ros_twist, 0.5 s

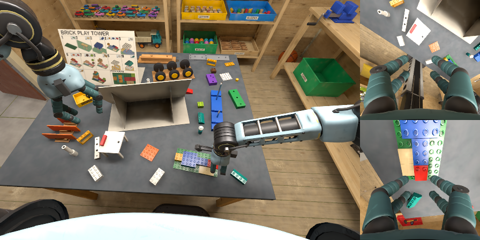R 332 -135 861, -1 -11 -99, 99 -14 1, 41, tips 18 -29 131, 19 28 131, -19 28 131, -19 -29 131. L 362 289 1131, -7 -5 -100, 62 -78 0, 44, tips 18 30 131, 19 -30 131, -19 -31 131, -19 30 131. Base. Head 4 56. Camera 124 6 1466, 56 4 -83, 7 -100 0

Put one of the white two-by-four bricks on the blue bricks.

right_twist: {linear: {x: 0.006, y: -0.022, z: 0.040}, angular: {x: 0.00, y: 0.00, z: -0.08}}
right_gripper: {position: 0.060}
right_thumb: {thumb_x: 0.000, thumb_y: -0.022, thumb_z: 0.000}
right_index: {index_x: 0.000, index_y: 0.020, index_z: 0.000}
right_middle: {middle_x: 0.000, middle_y: 0.020, middle_z: 0.000}
right_ring: {ring_x: 0.000, ring_y: -0.020, ring_z: 0.000}
left_twist: {linear: {x: -0.022, y: 0.020, z: -0.036}, angular: {x: 0.00, y: 0.00, z: 0.01}}
left_gripper: {position: 0.044}
left_thumb: {thumb_x: 0.000, thumb_y: 0.000, thumb_z: 0.000}
left_index: {index_x: 0.000, index_y: 0.000, index_z: 0.000}
left_middle: {middle_x: 0.000, middle_y: 0.000, middle_z: 0.000}
left_ring: {ring_x: 0.000, ring_y: 0.000, ring_z: 0.000}
cmd_vel: {linear: {x: 0.000, y: 0.000}, angular: {z: 0.000}}
head: {pan: 0.00, tilt: 0.00}
